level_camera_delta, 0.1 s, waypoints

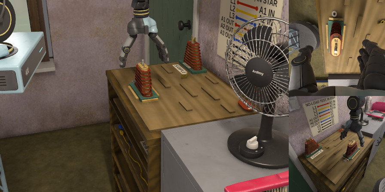R -10 482 1389, 3 100 2, 95 -4 30, 149, tips 0 -88 176, 30 86 178, 0 84 178, -30 86 178. Camera 642, -1 42 91, 100 1 0

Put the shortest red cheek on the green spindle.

R524482490499501499482t500510500i500490500m500490500r500490500
